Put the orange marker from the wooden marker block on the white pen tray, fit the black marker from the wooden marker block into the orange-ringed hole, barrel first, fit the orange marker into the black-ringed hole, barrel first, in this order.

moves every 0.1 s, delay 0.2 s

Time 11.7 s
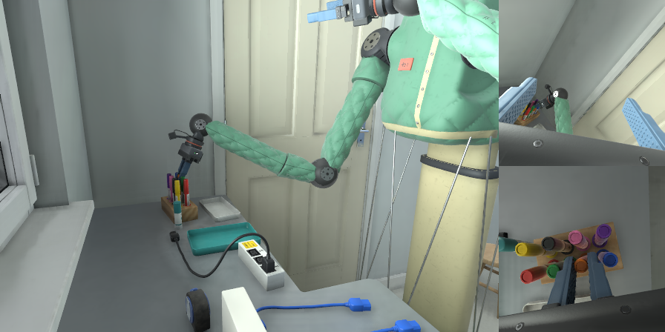C516 R433592544462590479450500587016e571589559 L541460475420507559553464577110e650526362

R503461502e484491497
R516465505e495497496
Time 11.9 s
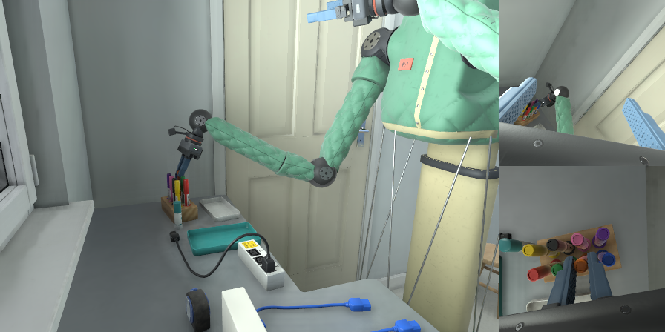C516 R433585544462590479450500587016e568588559 L541460475420507559553464577110e650526362

R532478509e511506498
R545492511e527513500
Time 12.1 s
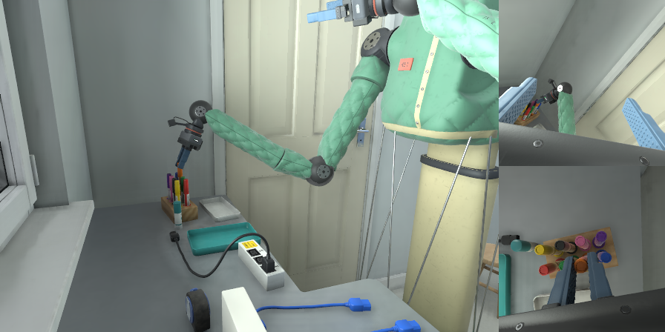C516 R435577545462590478450500587016e567587559 L541460475420507559553464577110e650526362

R552503512e537518502
R551515512e542519503
